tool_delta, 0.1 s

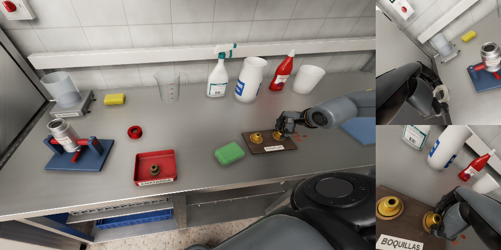R 384 476 421, -1 100 -1, 12 1 99, 25, tips 17 25 124, 25 67 125, 6 67 125, -14 67 121. L -571 279 218, 1 100 -2, 27 -2 -96, 37, tips 17 -18 123, 26 -73 125, 6 -71 124, -14 -43 56. Base. Head -24 46. Camera 512, 0 72 70, 100 0 0

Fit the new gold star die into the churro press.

R500500502500500500491t500504500i499495500m500495500r501494500 L500500500500500500485t501487498i500506499m500507498r500500500 B500500500 E501500
